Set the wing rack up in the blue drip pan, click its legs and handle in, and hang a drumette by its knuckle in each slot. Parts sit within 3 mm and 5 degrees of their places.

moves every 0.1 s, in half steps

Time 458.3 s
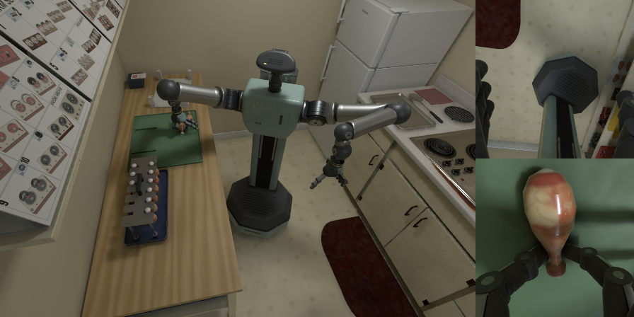C547 R413770562503600501597497522012t500485645i523602629m500515646r477602629e426658502 L615744436501600499403501476126t500576645i523426647m500426647r477426647e678663471

Rt500502500m500498500
Rt500503499i500498502m500495498r500498502
Ri500496504m500495498r500495504
R502498501t500504498i500494505m500494498r500494505
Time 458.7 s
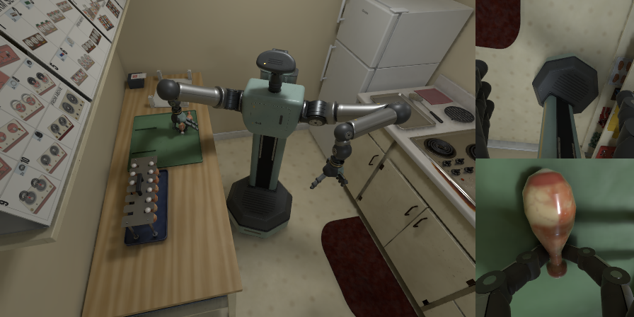C547 R413770562503600501597497522009t500486645i523600631m500513646r477599632e426658502 L615744436501600499403501476126t500576645i523426647m500426647r477426647e678663471

R501492503i500494505r500494505
R500486504t500504499i500494504r500494505
R501482503i500494504r500493505
R503478499i500494504r500496503
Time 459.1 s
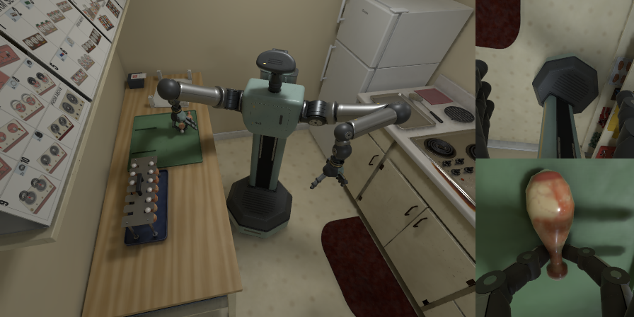C547 R413767562503600501598497522008t500487645i523593637m500513646r477592638e426656501 L615744436501600499403501476126t500576645i523426647m500426647r477426647e678663471

R503472495
R502468492i500497502r500498501
R504468493t500503499r500499500
R502470497
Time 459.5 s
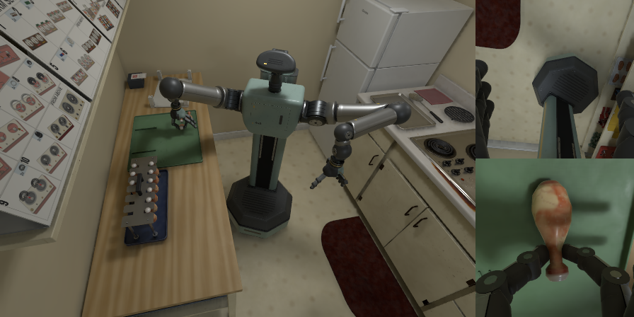C547 R414761560503600501598497522008t500487645i523589639m500512646r477590639e430653498 L615744436501600499403501476126t500576645i523426647m500426647r477426647e678663471

R500472504i500501500m500496499
R496474516498500499500
R492480530492500498500
R491484541483500497500i500501499m500495498
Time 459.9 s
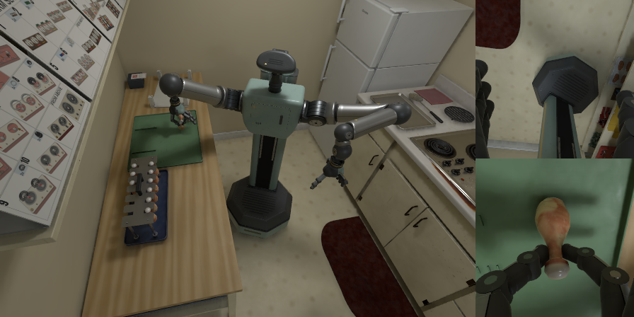C547 R413756564504600497597497522008t500487645i523591639m500512646r477590638e430651502 L615744436501600499403501476126t500576645i523426647m500426647r477426647e678663471

R489488547479500497500
R489494547478500494500
R492498539480500495500i500499500e473494588
R494498531483500497500e487488575
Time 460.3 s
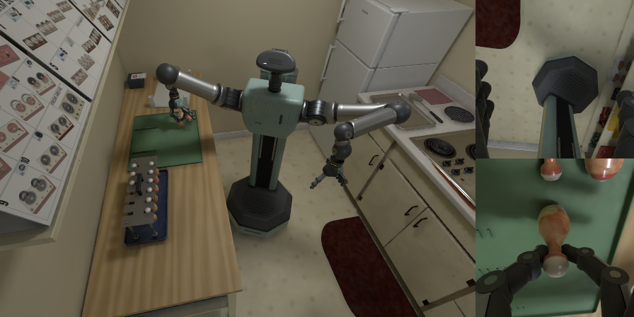C547 R411755573507598482597497523007t500487645i523591638m500512646r477590638e422649521 L615743436501600499403501476126t500576645i523426647m500426647r477426647e678663471

R497498517e496490546
hold
R502498501
Rt500503499
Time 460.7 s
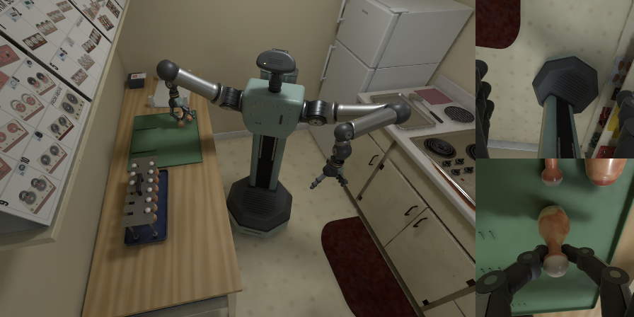C547 R410755574507598480597497523007t500487645i523590638m500512646r477590638e422648527 L615744436501600499403501476126t500576645i523426647m500426647r477426647e678663471

Rm500496499
R501500503t500501500m500499500
Rt500499500m500501500
hold
